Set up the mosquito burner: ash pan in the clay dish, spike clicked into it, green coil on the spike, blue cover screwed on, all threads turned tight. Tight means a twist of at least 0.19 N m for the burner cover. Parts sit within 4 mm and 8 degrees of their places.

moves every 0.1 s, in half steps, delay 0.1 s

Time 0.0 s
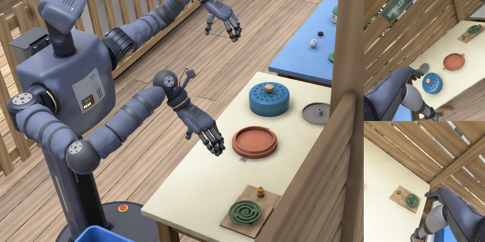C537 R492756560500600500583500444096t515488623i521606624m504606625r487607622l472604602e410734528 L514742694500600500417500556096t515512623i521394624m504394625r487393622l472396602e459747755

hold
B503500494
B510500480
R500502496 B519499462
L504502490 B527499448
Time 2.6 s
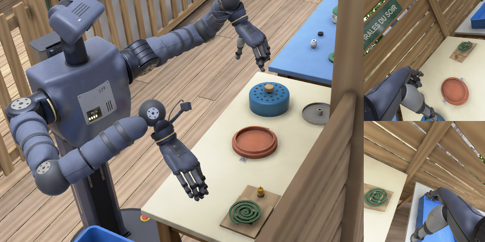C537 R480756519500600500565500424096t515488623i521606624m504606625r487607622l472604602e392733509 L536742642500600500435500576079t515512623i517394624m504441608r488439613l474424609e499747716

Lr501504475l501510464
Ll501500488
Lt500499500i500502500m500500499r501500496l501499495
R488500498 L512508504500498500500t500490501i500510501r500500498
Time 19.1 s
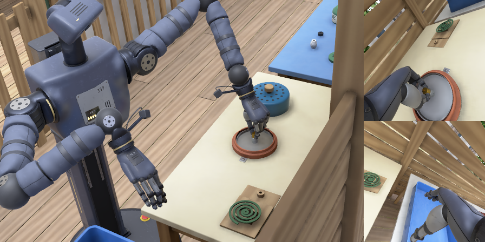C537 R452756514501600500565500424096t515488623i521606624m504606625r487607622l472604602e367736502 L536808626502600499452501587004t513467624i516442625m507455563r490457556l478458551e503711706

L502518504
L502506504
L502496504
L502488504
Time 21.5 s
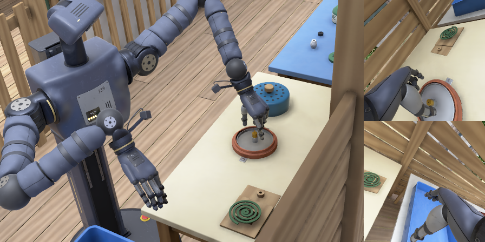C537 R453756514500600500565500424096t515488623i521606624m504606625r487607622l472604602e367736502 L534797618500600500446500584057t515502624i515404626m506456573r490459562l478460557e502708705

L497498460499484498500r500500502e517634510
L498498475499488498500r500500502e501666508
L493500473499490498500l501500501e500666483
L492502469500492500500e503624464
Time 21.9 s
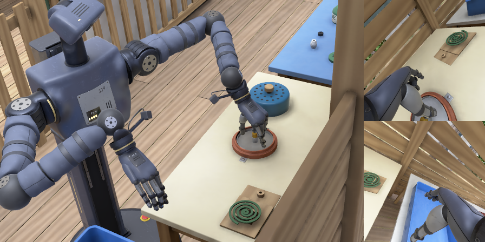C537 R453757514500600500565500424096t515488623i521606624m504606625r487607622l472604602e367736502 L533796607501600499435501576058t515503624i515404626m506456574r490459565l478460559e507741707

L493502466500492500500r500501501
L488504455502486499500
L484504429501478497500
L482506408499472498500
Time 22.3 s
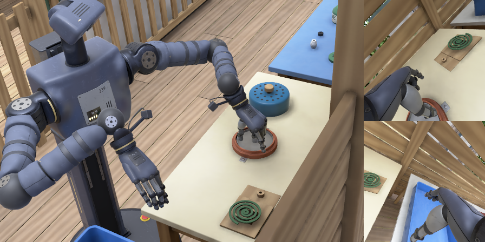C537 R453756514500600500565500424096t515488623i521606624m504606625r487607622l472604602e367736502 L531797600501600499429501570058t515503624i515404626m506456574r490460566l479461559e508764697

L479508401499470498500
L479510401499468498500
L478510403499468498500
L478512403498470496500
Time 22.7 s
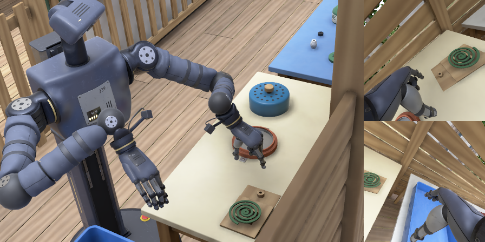C537 R453756514500600500565500424096t515488623i521606624m504606625r487607622l472604602e367736502 L526799576502600499413503549058t515503624i515404626m506456574r490460566l479461559e509784660

L478514403498470496500
L479516407499470498500
L481518411499472498500
L483518421499474498500
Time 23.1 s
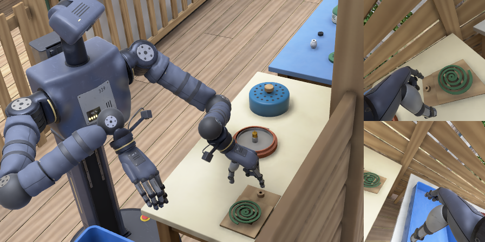C537 R453756514500600500565500424096t515488623i521606624m504606625r487607622l472604602e367736502 L522802555504600499404504528058t515503624i515404626m506456574r490460566l479461559e503787633

L487518436499478498500
L489518453499484498500
L493514468499490498500
L497510482499494498500
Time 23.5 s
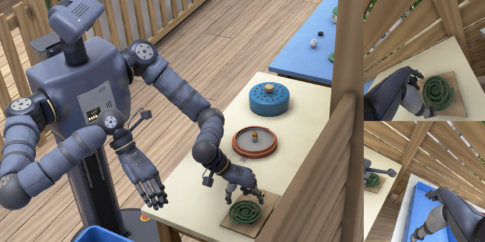C537 R453756514500600500565500424096t515488623i521606624m504606625r487607622l472604602e367736502 L519806542506600500401505514058t515503624i515404626m506456574r490460566l479461559e497786622

L499504492
L499502498498498501500
L500500500
L500500500500500500500
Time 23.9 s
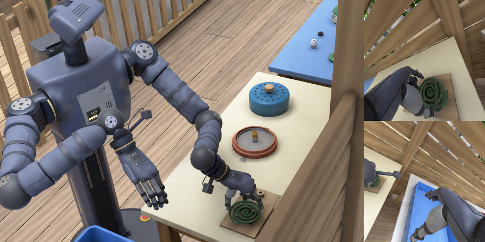C537 R453756514500600500565500424096t515488623i521606624m504606625r487607622l472604602e367736502 L519807540506600499401506510058t515503624i515404626m506456574r490460566l479461559e496786619

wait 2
Lm500500501
Lt500502500i502497500m500500510
Lt500505500i505494499m499492530
Lt500508499i507492499m499465546
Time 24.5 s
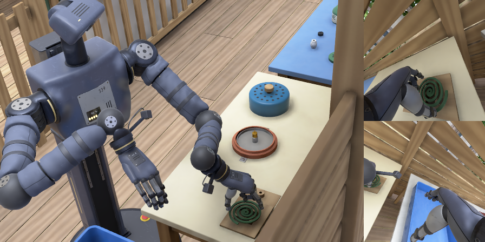C537 R453756514500600500565500424096t515488623i521606624m504606625r487607622l472604602e367736502 L519807540506600499401506510061t515505624i517401625m506457586r490460566l479461559e496786619

Lt500507499i506494499m500445539
Lm501451520
Li502499500m501469504
Lm501486500
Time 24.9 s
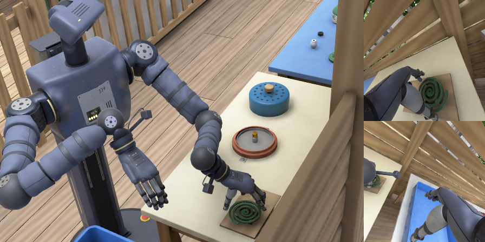C537 R453756514500600500565500424096t515488623i521606624m504606625r487607622l472604602e367736502 L519807540506600499401506510096t515512623i523394624m506403626r490460566l479461559e496786619

hold
L500502500
L498510501500502500500e505498507
L499518503
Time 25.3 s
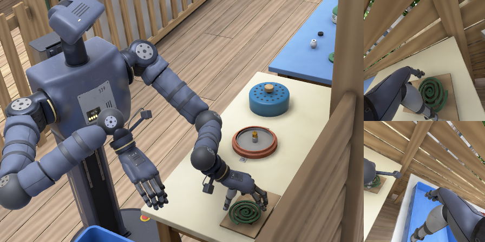C537 R453756514500600500565500424096t515488623i521606624m504606625r487607622l472604602e367736502 L518808540506600500401506511096t515512623i524395625m506394626r490460566l479461559e496786620

L501518502500502500500
L500518500500502500500
L500518500
L500514500t500496501i500506501m500505500
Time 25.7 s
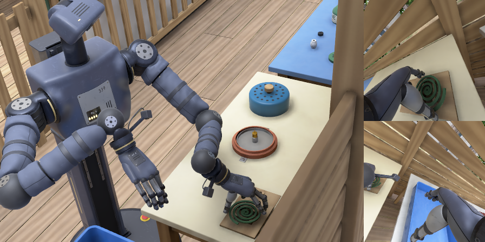C537 R453756514500600500565500424096t515488623i521606624m504606625r487607622l472604602e367736502 L519812540506600500401506512096t515512623i524395625m506394626r490460566l479461559e496787621

L500506500500498500500i500506501
L500500500500496500500t500493501i500503500
Lt500496501i500497499m500504500
L500502500m500504500
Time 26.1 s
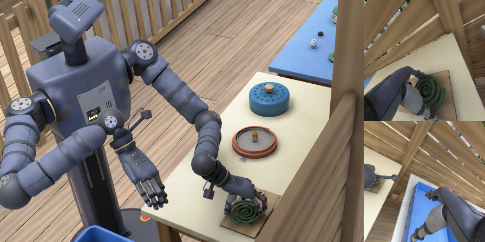C537 R453756514500600500565500424096t515488623i521606624m504606625r487607622l472604602e367736502 L519813540506600500401506511096t514510623i524400626m506399626r490460566l479461559e495787621

Lm500504500
Lt500492502i500499500m500501500r500500499
Lt500491502r500499498l500500498
Lt500492502i500501500r500500497
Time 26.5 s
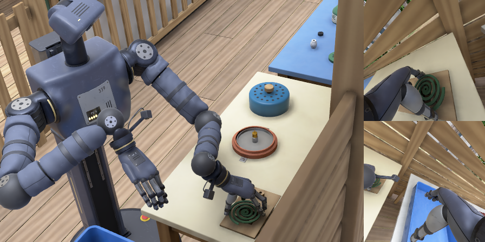C537 R453756514500600500565500424096t515488623i521606624m504606625r487607622l472604602e367736502 L519813540506600500401506511096t515509624i524397625m506399625r490460566l479461559e495787621

Lr500500497l500500497
Lt500495501r500499498
L500494500
L500482500
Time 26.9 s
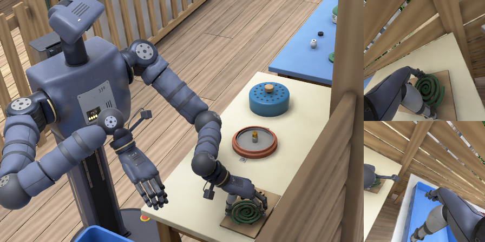C537 R453756514500600500565500424096t515488623i521606624m504606625r487607622l472604602e367736502 L519813540506600500401506510095t515507624i524397625m506398625r490459562l479460556e495787621

L500472506
L504470524
L509472548
L514474572
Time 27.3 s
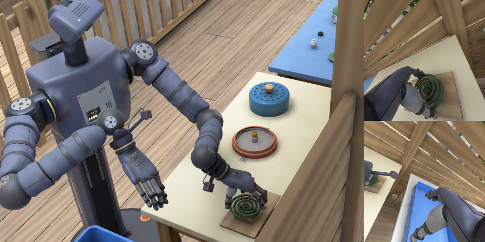C537 R453756514500600500565500424096t515488623i521606624m504606625r487607622l472604602e367736502 L519807543506600499401506511095t515507624i524397625m506398625r490459562l479460556e497786622

L517476588
L518480596
L518482596e527500586
L518484596e526496589
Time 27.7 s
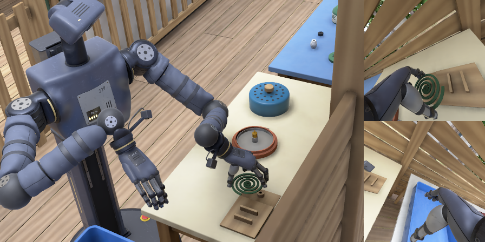C537 R453756514500600500565500424096t515488623i521606624m504606625r487607622l472604602e367736502 L523802563506600499401506511095t515507624i524397625m506398625r490459562l479460556e502788637

L519486598e518494592
L519488598e513492596
L519490598
L517492599
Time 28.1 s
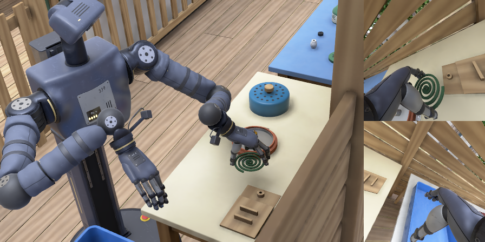C537 R453756514500600500565500424096t515488623i521606624m504606625r487607622l472604602e367736502 L527799588506600499401506511095t515507624i524397625m506398625r490459562l479460556e507786664

L517494599
L519498598
L518500596
L516502593e485432616
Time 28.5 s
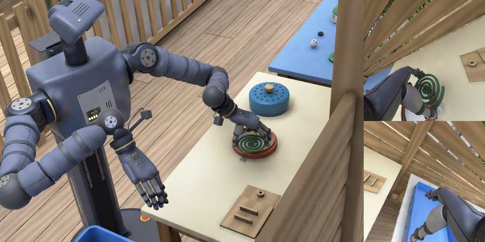C537 R453756514500600500565500424096t515488623i521606624m504606625r487607622l472604602e367736502 L531798609506600499401506511095t515507624i524397625m506398625r490459562l479460556e505778689

L514504583
L513508568
L508512551
L505512535
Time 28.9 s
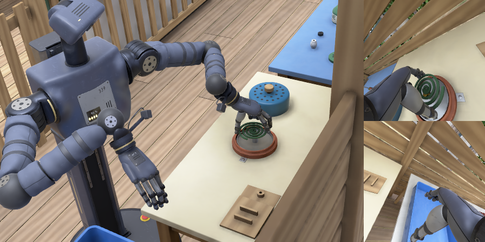C537 R453756514500600500565500424096t515488623i521606624m504606625r487607622l472604602e367736502 L534800624506600499401506511095t515507624i524397625m506398625r490459562l479460556e502766705

L505508522
L502504510
L500502504
hold
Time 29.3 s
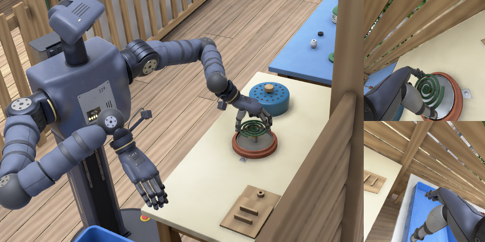C537 R453756514500600500565500424096t515488623i521606624m504606625r487607622l472604602e367736502 L534801627506600499401506511095t515507624i524397625m506398625r490459562l479460556e497765711

hold
L500500500
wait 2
L503504501
L503510501
L501512502
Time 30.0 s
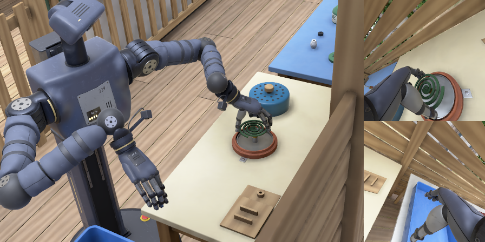C537 R453756514500600500565500424096t515488623i521606624m504606625r487607622l472604602e367736502 L535802628506600500401506511095t515507624i524397625m506398625r490459562l479460556e497766711

L500512500
hold
hold
hold
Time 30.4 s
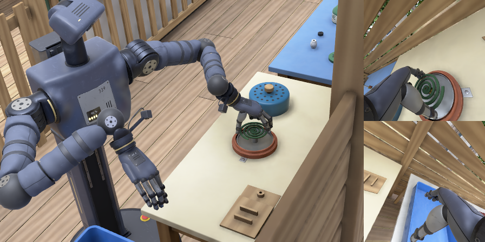C537 R453756514500600500565500424096t515488623i521606624m504606625r487607622l472604602e367736502 L535804628506600500401506511095t515507624i524397625m506398625r490459562l479460556e497766711

L500508500500502500500t499497501r500500499
L500514500500504500500t500499500i500501500m500501500r500500499
Lt500501500i500499500m500499500r500500501
L500502500t500502500i500497500m500497500r500500501
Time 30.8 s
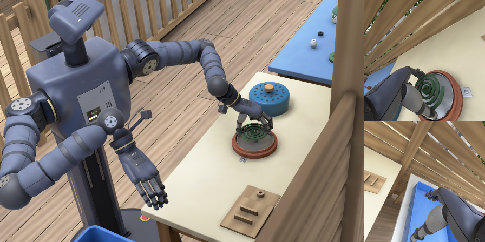C537 R453756514500600500565500424096t515488623i521606624m504606625r487607622l472604602e367736502 L535806628506600500401506512095t515508624i524397625m506398625r490459562l479460556e496767711

Lt500503499i500497499m500496500
L500494500t500503499i500498499
L500474500e507484501
L501454502t501501500
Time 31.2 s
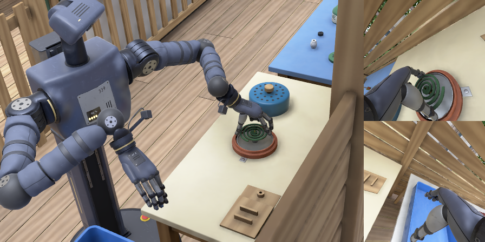C537 R453756514500600500565500424096t515488623i521606624m504606625r487607622l472604602e367736502 L535805628506600500401506512096t515512623i524396625m506394625r490459563l479460556e496767711

L505454517r500500502l500500502
L513462536501500502500t500493501i500503500m500505500r500501504l500501503
L524468564t500487501i500511500m500512500r500501503
L536472587501498502500m500513500
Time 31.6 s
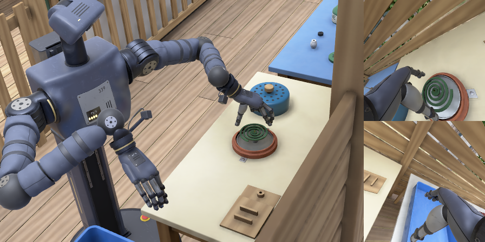C537 R453757514500600500565500424096t515488623i521606624m504606625r487607622l472604602e367736502 L536796632506600500401506512096t515511623i524398626m506395625r490459564l478461558e494766713

L538478599499498503500t500488500m500512500
L539482601501498502500t500487500i500508499m500512500
L539486601502498504500t500493500i500511500m500512500
L539490601t500494500i500505500m500505500e459512517
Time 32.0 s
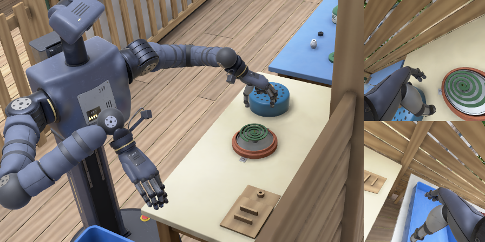C537 R453756514500600500565500424096t515488623i521606624m504606625r487607622l472604602e367736502 L544791652503600499401503511069t515494624i524410625m506411625r490460566l478461559e479776719

L538496599501500502500t500496500i500505500m500504500
L536500593503500501500t500496500i500501500m500501500r500500499
L533506580503498501500t500498500i500503500m500502500r499500500
L524512564t500497500m500502500r500500499
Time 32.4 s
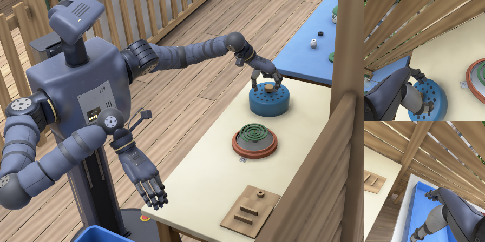C537 R453756514500600500565500424096t515488623i521606624m504606625r487607622l472604602e367736502 L553790674501600500401501511054t515488624i524418625m506418625r490460566l478461559e472778722

L516514543t500497500i500502500m500502500r500499498l501499499
L511514526500500500500t499500500i500501500m500501500r500500501l501499501
L505508513t500501500
L502502506l500500501
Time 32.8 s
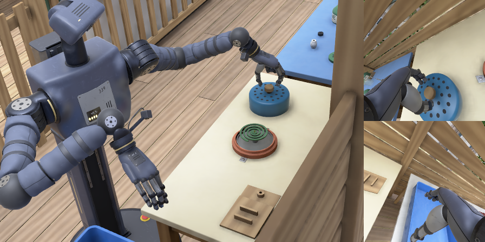C537 R453756514500600500565500424096t515488623i521606624m504606625r487607622l472604602e367736502 L557793685500600500401500511050t515485624i524420625m506420625r490459565l479461559e469779722

hold
hold
hold
L497512499
L497524497t500496500i500504500m500504500
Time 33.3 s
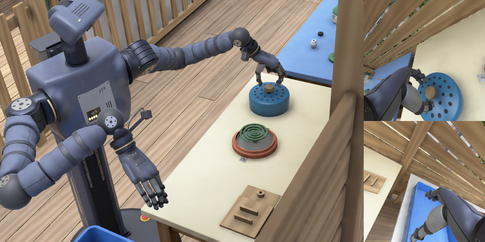C537 R453756514500600500565500424096t515488623i521606624m504606625r487607622l472604602e367736502 L557793685500600500401500511051t515486624i524420625m506420625r490460566l479461560e469779722

L498528496t500495500i500505500m500505500
L499524498t500495500i500505500m500505500
L498516501t500496500i500505500m500505500
Lt500496500i500505500m500505500
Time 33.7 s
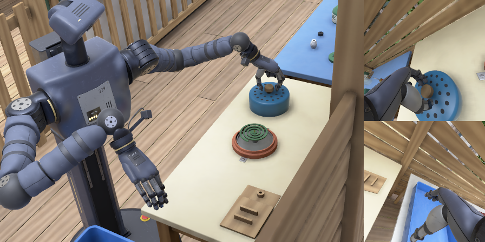C537 R453756514500600500565500424096t515488623i521606624m504606625r487607622l472604602e367736502 L557799685500600500401500511043t515482624i524424625m506425625r490460566l479461560e467781722

Lt500496500i500505500m500505500
Lt500496500i500505500m500505500
Lt500496500i500505500m500505500
Lt500496500i500505500m501500500
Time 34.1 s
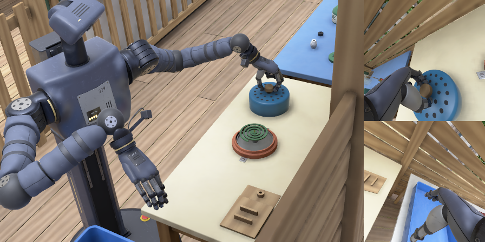C537 R453756514500600500565500424096t515488623i521606624m504606625r487607622l472604602e367736502 L557799685500600500401500511031t515478624i524431626m506431626r490460566l479461560e466782722

Lt500494499i500503499m500503499r500500499
L500500500t501480494i499509497m500509496r500500497l500500498
L500498500t503469489i498515495m499515494
L500490500t503466487i497517494m499516493r500500497l501500497
L499478498i497518494m499517493r500500497e509486505
L496464491i497519494m500517493l501499497
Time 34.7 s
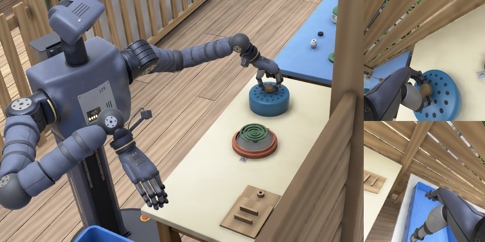C537 R453756514500600500565500424096t515488623i521606624m504606625r487607622l472604602e367736502 L557799685500600500401500511027t515475624i524432625m506432625r490460563l479461558e466782722

L491454478r500500497
L483444453t504467487l500500498
L476442430r500499497l500500498
L470448417501500502500
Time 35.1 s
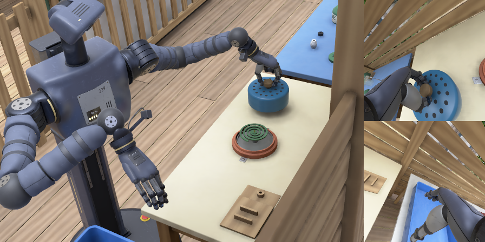C537 R453756514500600500565500424096t515488623i521606624m504606625r487607622l472604602e367736502 L554788678501600500401501510027t515475624i524433625m506433625r490460560l479460554e473777722

L467456410r500499498l500499498
L466462406e556458490
L466470406r500499498l500499498e559450487
L465478404e562444483
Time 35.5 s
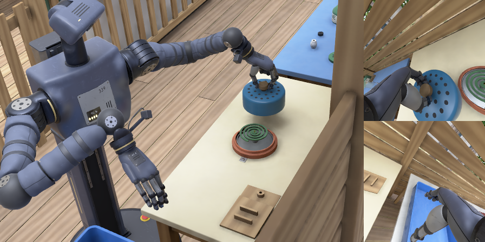C537 R453756514500600500565500424096t515488623i521606624m504606625r487607622l472604602e367736502 L548779660500600500401500510027t515475624i524433625m506433625r490459558l478459552e483771720

L464484402e566432477
L464492402r499498499e567422473
L467504408e561410471
L473520429
